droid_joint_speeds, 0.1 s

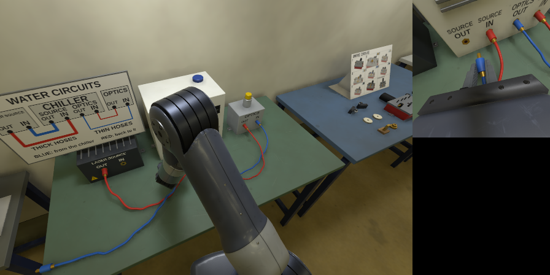R joints -35 51 102 -118 32 -43, 547 219 90, 76 -4 -65, 9 -98 16, 19. Torso joints 595. Base. Camera 21 146 772, 69 -8 -72, -11 -99 0

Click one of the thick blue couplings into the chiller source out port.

[0.18, 0.21, -0.34, -0.59, -0.31, -0.18, 1.00, 0.000, 0.000, 0.000, 0.00]
